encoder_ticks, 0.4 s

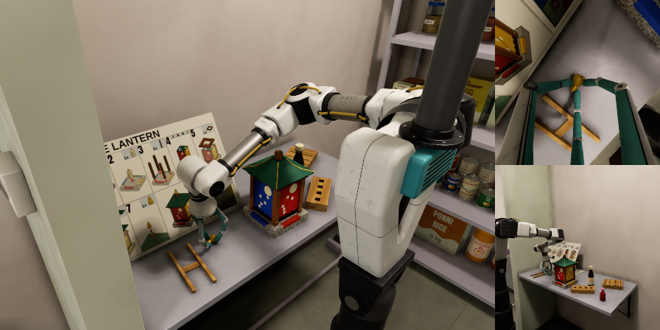R joints 80 10 -113 94 74 -77 -96, 519 27 20, 5 -18 -98, -99 -10 -3, 21, tips 0 -18 199, 14 10 199, -13 7 199. Torso joints 522. Base. Camera -193 528 808, 63 -59 -50, -68 -74 1
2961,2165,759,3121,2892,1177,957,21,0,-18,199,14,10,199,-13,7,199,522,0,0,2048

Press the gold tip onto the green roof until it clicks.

2977,2188,729,3167,2848,1214,770,6,0,-11,197,10,2,197,-14,6,199,522,0,0,2048
